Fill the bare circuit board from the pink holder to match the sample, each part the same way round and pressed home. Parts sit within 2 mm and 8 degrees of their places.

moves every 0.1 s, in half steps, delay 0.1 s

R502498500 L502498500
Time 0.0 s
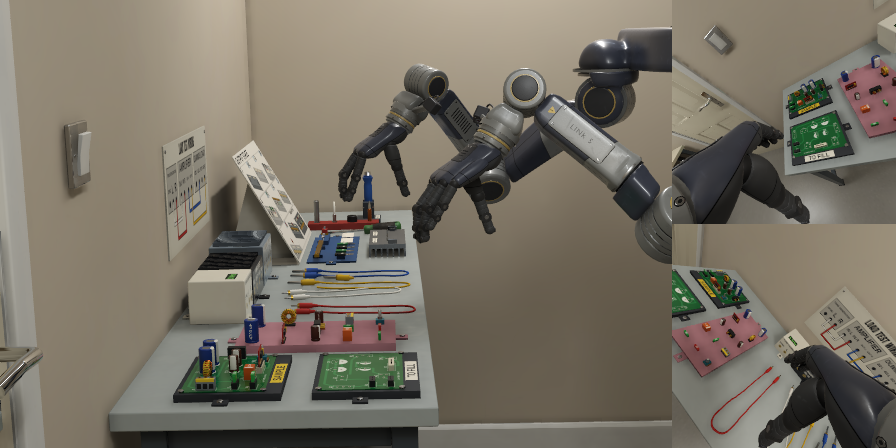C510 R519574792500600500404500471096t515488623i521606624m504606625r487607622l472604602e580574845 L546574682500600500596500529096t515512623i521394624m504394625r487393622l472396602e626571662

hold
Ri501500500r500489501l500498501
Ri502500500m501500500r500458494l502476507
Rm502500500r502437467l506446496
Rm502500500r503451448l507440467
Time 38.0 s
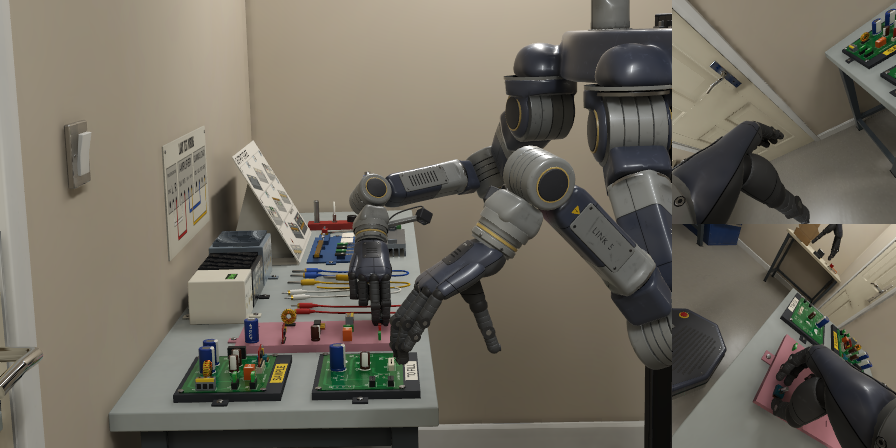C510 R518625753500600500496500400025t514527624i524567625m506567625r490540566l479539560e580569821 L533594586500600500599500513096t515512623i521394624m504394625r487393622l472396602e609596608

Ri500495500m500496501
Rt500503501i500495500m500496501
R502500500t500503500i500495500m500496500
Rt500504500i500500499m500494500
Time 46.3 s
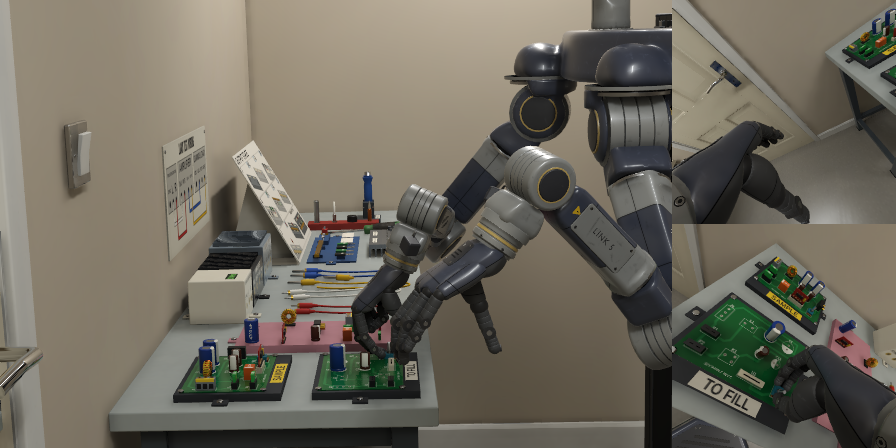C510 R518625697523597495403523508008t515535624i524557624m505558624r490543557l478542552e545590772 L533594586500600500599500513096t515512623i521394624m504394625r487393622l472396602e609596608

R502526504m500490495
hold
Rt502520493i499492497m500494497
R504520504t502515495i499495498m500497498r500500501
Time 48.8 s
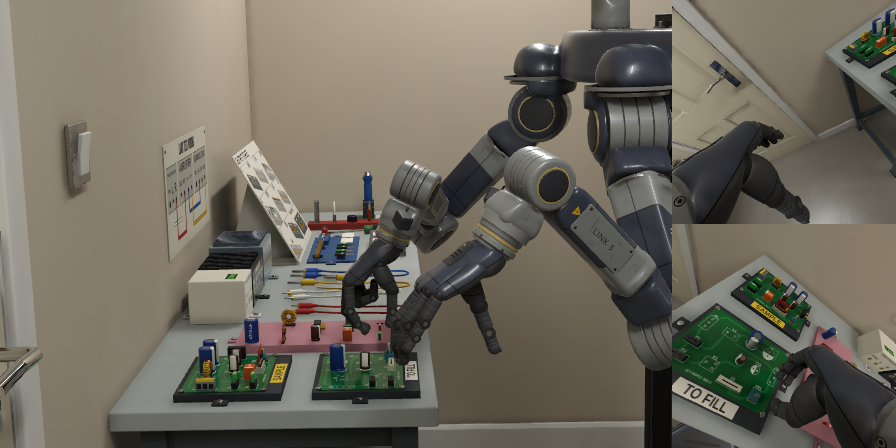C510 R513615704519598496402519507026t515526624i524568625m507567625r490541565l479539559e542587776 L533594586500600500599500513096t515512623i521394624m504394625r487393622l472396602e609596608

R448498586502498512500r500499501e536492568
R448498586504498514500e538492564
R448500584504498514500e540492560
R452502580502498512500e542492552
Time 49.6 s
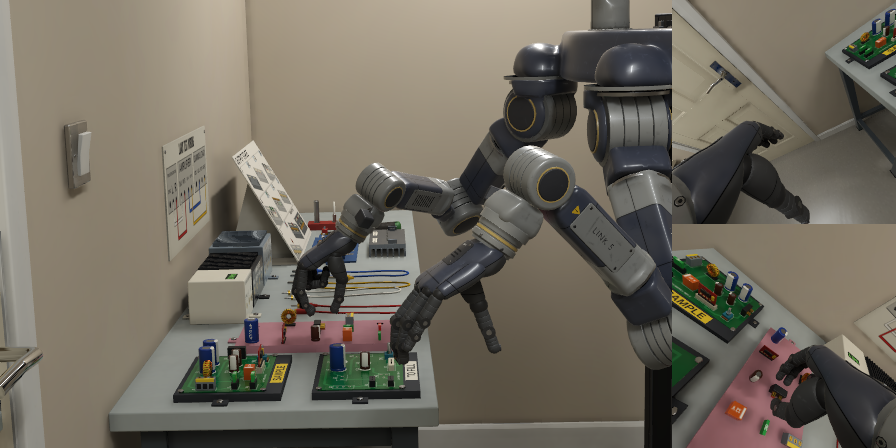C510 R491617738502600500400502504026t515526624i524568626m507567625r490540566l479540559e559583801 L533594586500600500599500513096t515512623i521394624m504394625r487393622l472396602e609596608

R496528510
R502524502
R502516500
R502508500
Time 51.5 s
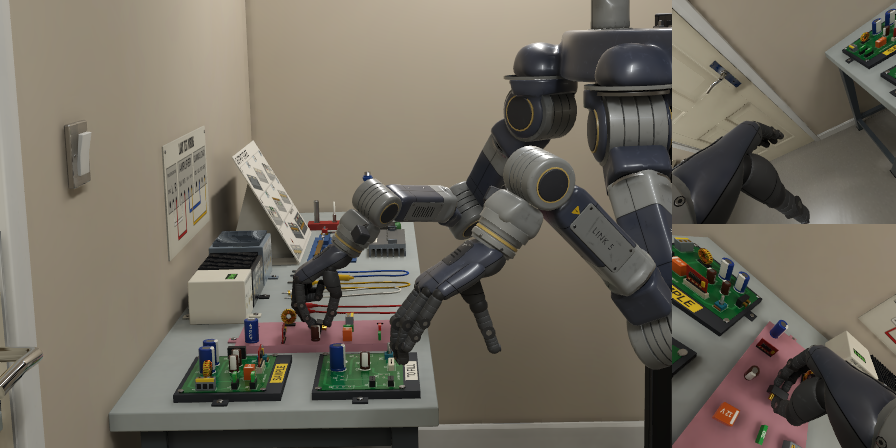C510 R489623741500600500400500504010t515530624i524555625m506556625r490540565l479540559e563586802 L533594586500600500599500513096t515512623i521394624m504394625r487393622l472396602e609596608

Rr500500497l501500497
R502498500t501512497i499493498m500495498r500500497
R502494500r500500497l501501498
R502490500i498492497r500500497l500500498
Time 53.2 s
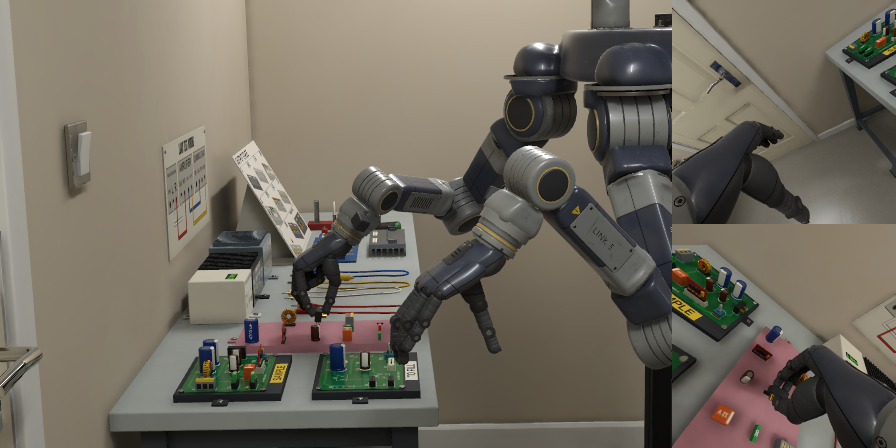C510 R489618741500600500400500504008t514532624i524554626m506555625r490542556l478542551e561583802 L533594586500600500599500513096t515512623i521394624m504394625r487393622l472396602e609596609

R510478484498482500500
R512486478500474500500
R516492472500468498500
R516494470500466498500e490482510
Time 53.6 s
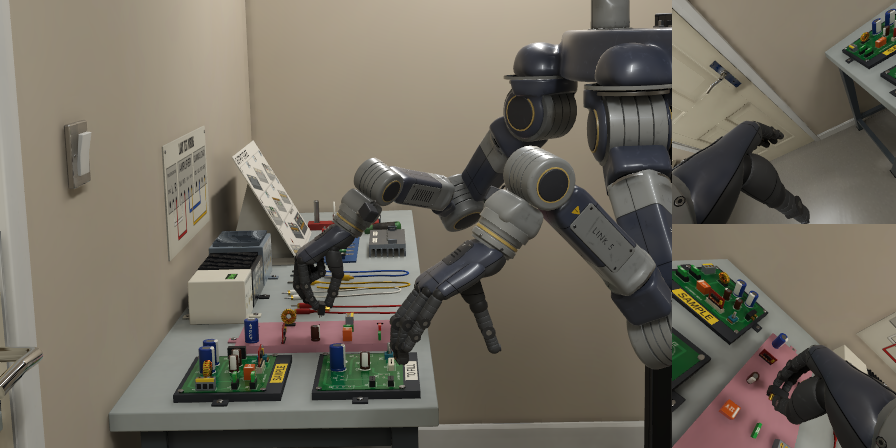C510 R491614737500600500400500491008t514532624i524554626m506555625r490542556l478542551e560581804 L533594586500600500599500513096t515512623i521394624m504394625r487393622l472396602e609596609

R516496468500464498500e488482510
R518498466500462498500e488484508
R518498468500464498500
R518498468498464498500
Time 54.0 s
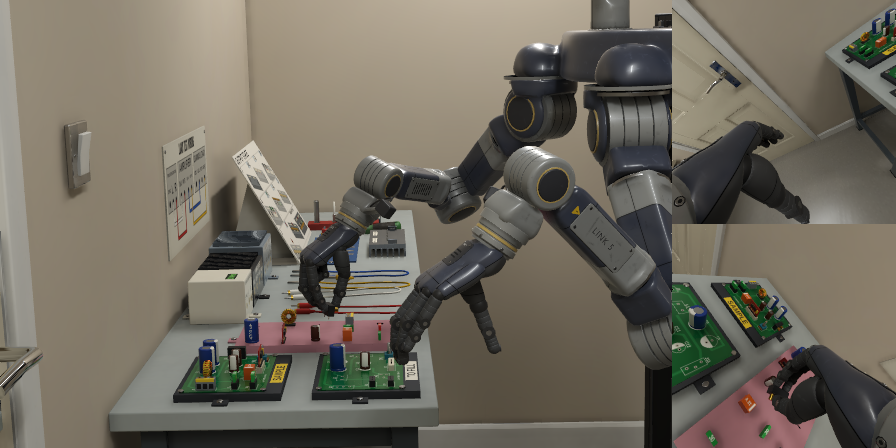C510 R494613730502600501407502464008t514532624i524554626m506555625r490542556l478542551e557578805 L533594586500600500599500513096t515512623i521394624m504394625r487393622l472396602e609596608

R518498468498464498500
R518498468500464498500
R516498468500462500500
R516500466500462500500
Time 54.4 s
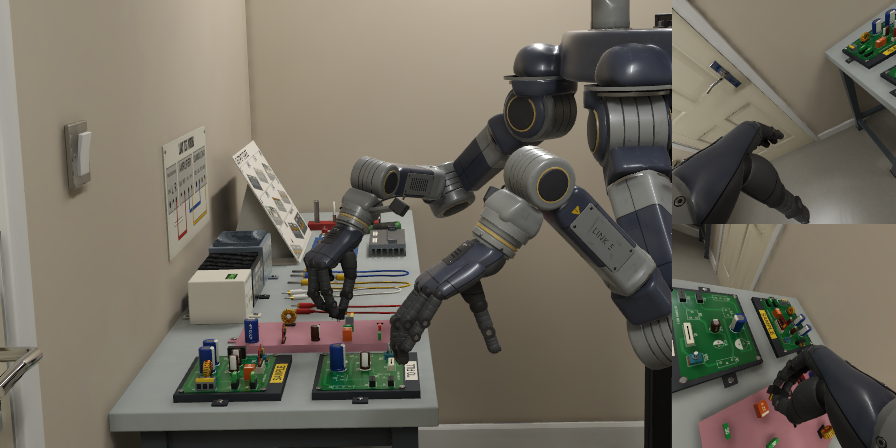C510 R498613722503600502421504439008t514532624i524554626m506555625r490542556l478542551e554575806 L533594586500600500599500513096t515512623i521394624m504394625r487393622l472396602e609596608

R518500466500464498500e472480492
R518498468500464498500t503512497m500495498r500501500
R518498468500464498500
R518500468502464498500
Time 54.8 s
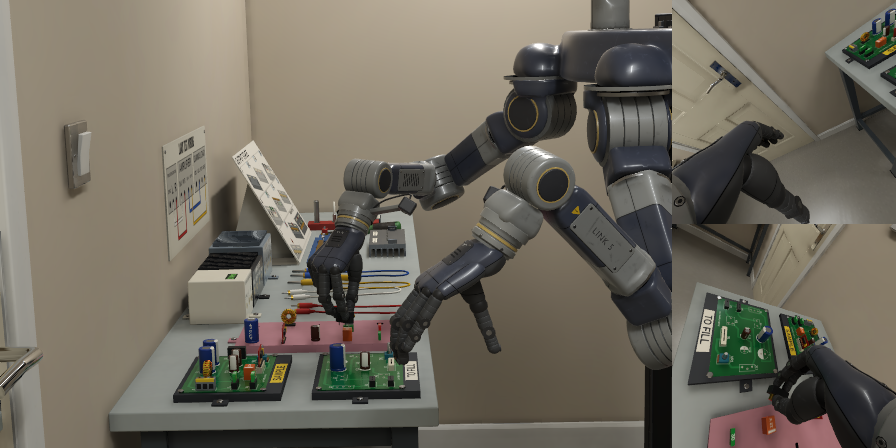C510 R502613715504600503442505419008t515532624i524554626m506555625r490542556l478542551e549571804 L533594586500600500599500513096t515512623i521394624m504394625r487393622l472396602e609596608

R518502468502464500500
R518502468500464500500
R516504468500466498500
R516506472500468498500
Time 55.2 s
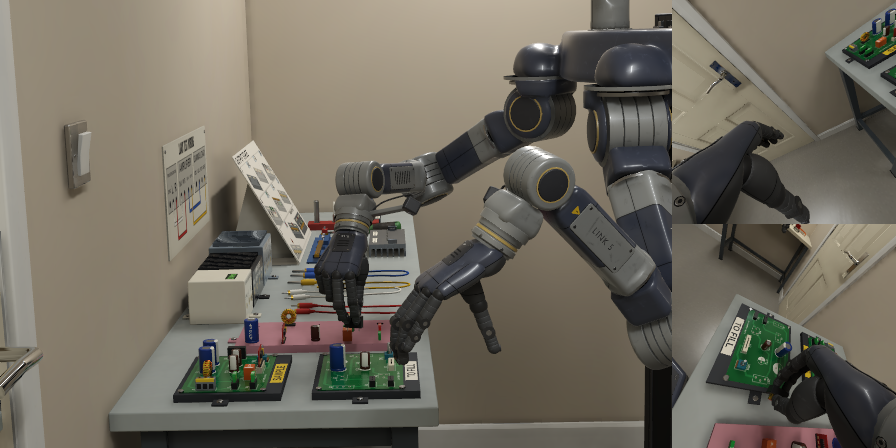C510 R506613706503600505470506405008t515532624i524554626m506555625r490543556l478542550e542569798 L533594586500600500599500513096t515512623i521394624m504394625r487393622l472396602e609596608

R514510476500472500500
R512514480500476500500
R510520486500484500500e488498484
R506524492500492500500e494502490
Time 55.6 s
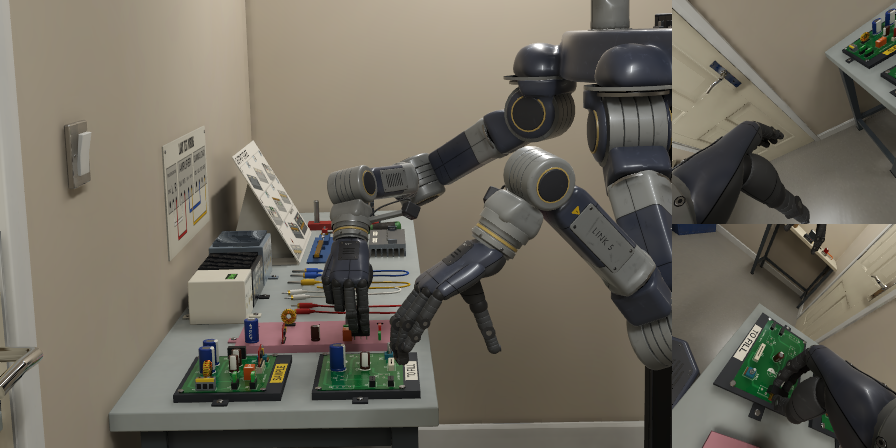C510 R508616701503600506490507401008t515532624i524554626m506555625r490543556l478542550e538569794 L533594586500600500599500513096t515512623i521394624m504394625r487393622l472396602e609596608

R504522498500496500500
R504516500
R502508502
hold
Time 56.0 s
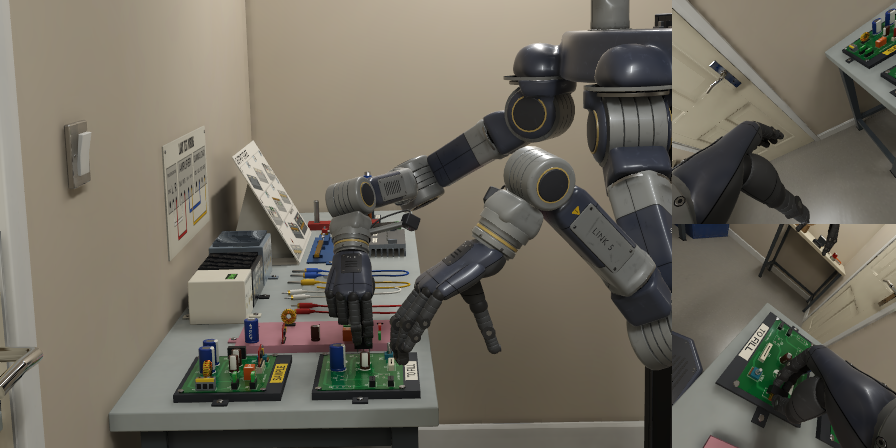C510 R509620700503600507493507401008t515532624i524554626m506555625r490543556l478542550e539570793 L533594586500600500599500513096t515512623i521394624m504394625r487393622l472396602e609596608

hold
hold
hold
R502500500504498502500
R502500500508496502500
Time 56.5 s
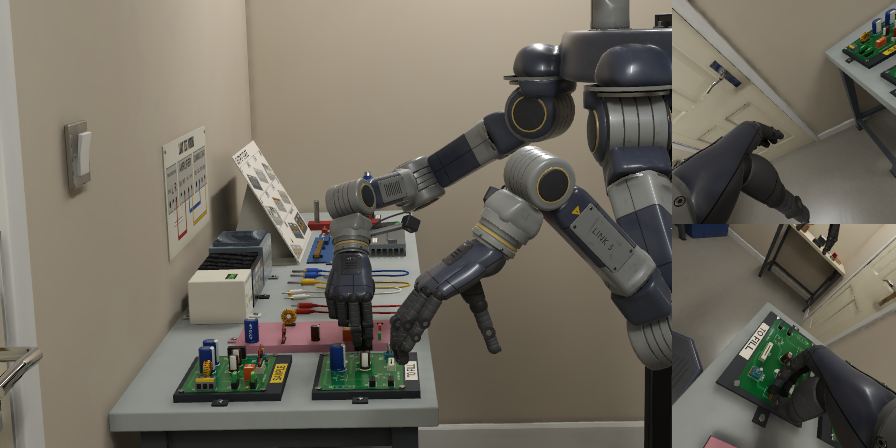C510 R509621700502600507493507401008t515532624i524554626m506555625r490543556l478542551e539571793 L533594586500600500599500513096t515512623i521394624m504394625r487393622l472396602e609596608

R500500500508496502500
R500500502506498502500
R502500502504498502500
R502500502504498502500
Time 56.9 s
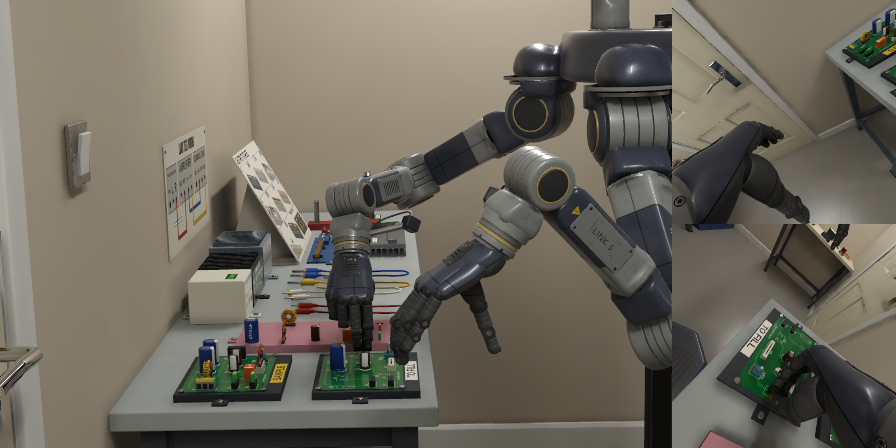C510 R509621700501599513495513401008t515532624i524554626m506555625r490543556l478542550e536569791 L533594586500600500599500513096t515512623i521394624m504394625r487393622l472396602e609596608

hold
R502502500
hold
R502504502
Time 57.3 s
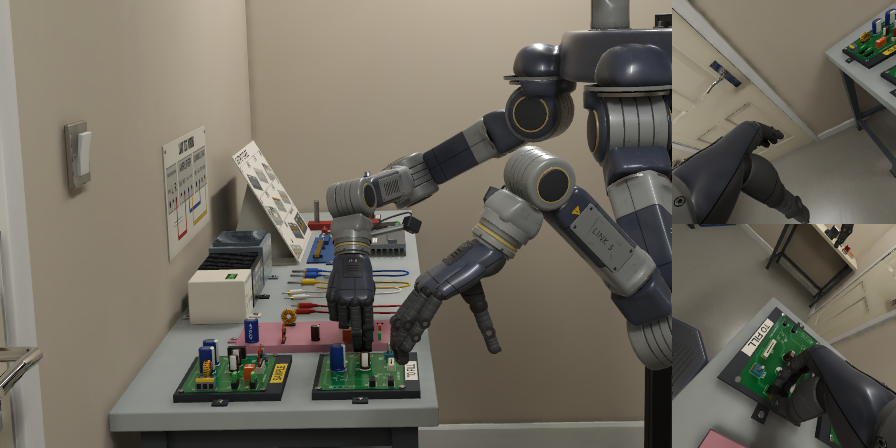C510 R509622700500599514496514401008t515532624i524554625m506555625r490543556l478542550e536568791 L533594586500600500599500513096t515512623i521394624m504394625r487393622l472396602e609596608

R500506502
R502506502t501512496m500497498
R502506502
hold
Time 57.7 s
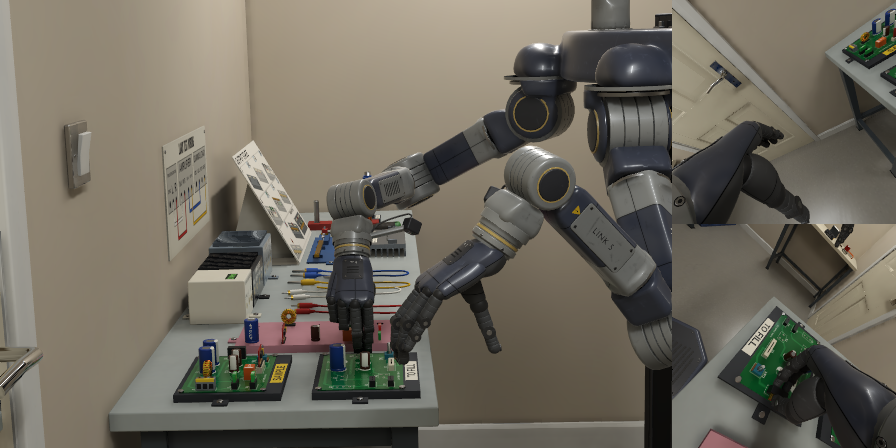C510 R509622700500599514496514401008t515531624i524554625m506555624r490543556l478542551e536569791 L533594586500600500599500513096t515512623i521394624m504394625r487393622l472396602e609596608

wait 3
R502506502t502521493i497488495m499494498l500500501
R502510502t503531487i496483492m499489495
R502516502t503532486m499488494
R500522502t504534485i498483492
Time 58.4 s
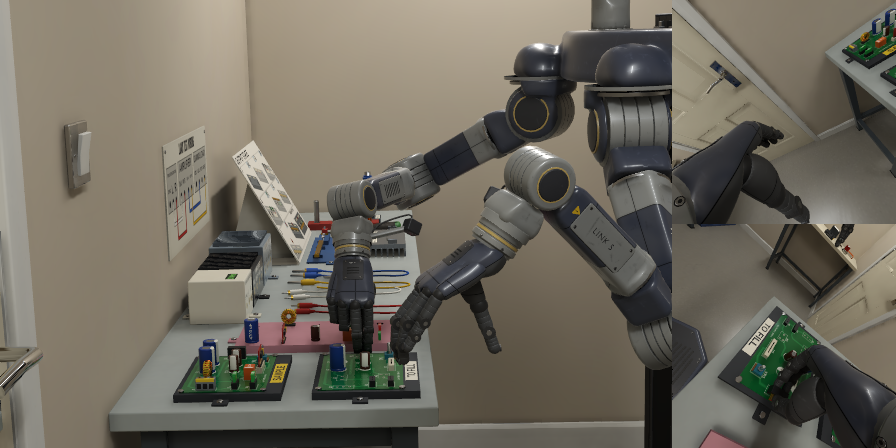C510 R509623700500599514496514401007t514531624i520553625m506553624r490543556l478542551e536569791 L533594586500600500599500513096t515512623i521394624m504394625r487393622l472396602e609596608

R500524502
R500526504i500484493m500487493l501500500
R498526504
R500530504
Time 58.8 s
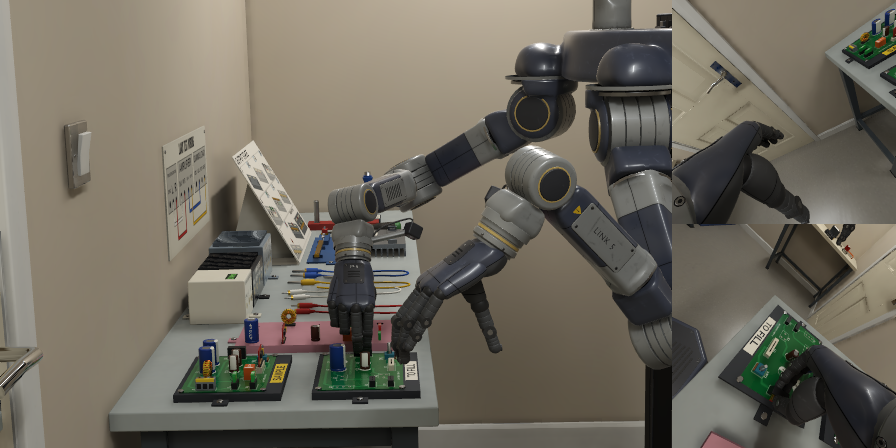C510 R509624700500599514496514401006t514531624i520553625m507553624r490543556l478542551e536570791 L533594586500600500599500513096t515512623i521394624m504394625r487393622l472396602e609596608

hold
hold
R500524506
R500516506
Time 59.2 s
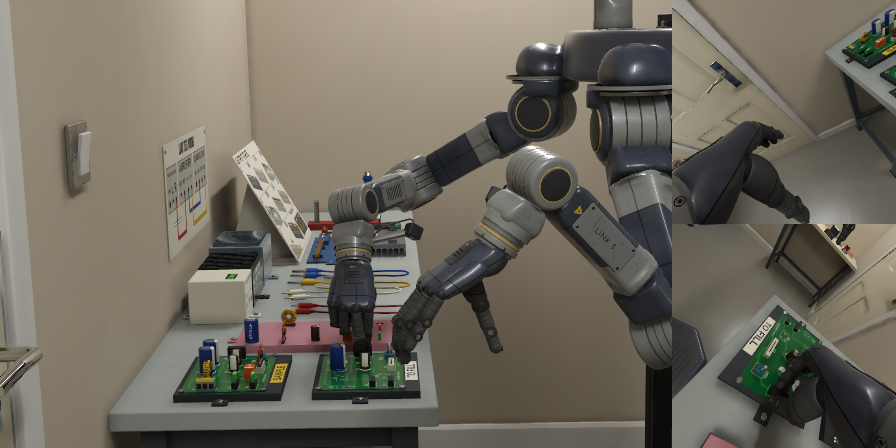C510 R509624700499599514495514401006t514531624i519552624m508552623r490543556l478542551e536570790 L533594586500600500599500513096t515512623i521394624m504394625r487393622l472396602e609596608

R500510506
R500504504
R500504504
R500504504
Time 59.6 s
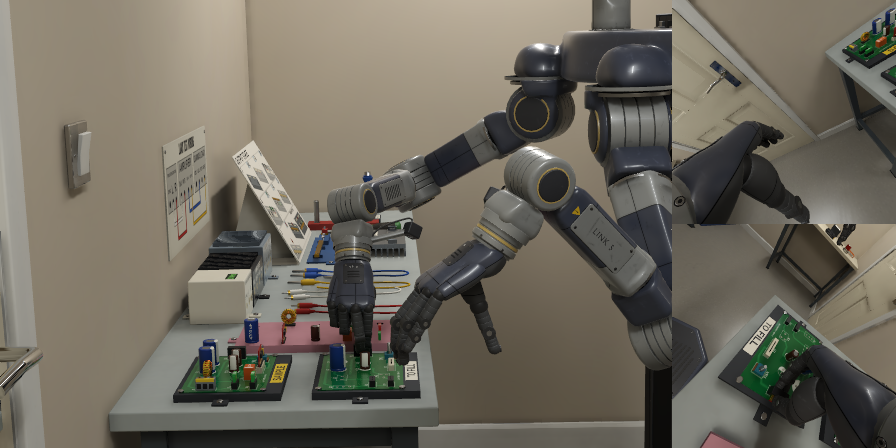C510 R509624700500599514496514401007t514531624i519552625m508553624r490543556l478542551e536570790 L533594586500600500599500513096t515512623i521394624m504394625r487393622l472396602e609596608

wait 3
R500502504t502518495i501491497m498494497
Rt500499500i500499500m500499500
Rt500498500i499501500m500501500
R500498504t500497500i499502500m501502500
R500486504t500497500i499504500m501504500e494488502
